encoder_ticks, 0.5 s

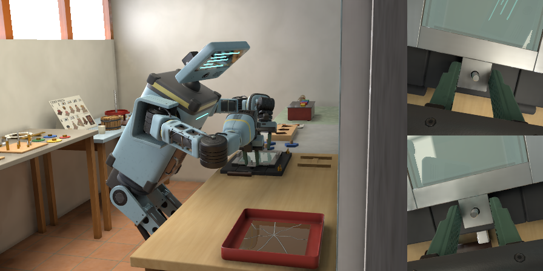R joints 107 36 -74 124 -95 83 -5, 405 -57 48, 0 34 -94, 100 1 0, 36. L joints 99 68 -64 129 -84 81 -31, 402 231 48, 0 -35 -94, -100 0 0, 36. Torso joints 333. Base. Camera 800 -1881 533, -31 93 -19, 95 31 -4
3263,2461,1211,3464,971,2990,1997,36,3173,2820,1319,3519,1096,2969,1699,36,333,0,0,2048

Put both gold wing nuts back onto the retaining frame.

3269,2459,1217,3463,979,2995,1997,46,3175,2820,1323,3519,1101,2970,1697,46,333,0,0,2048
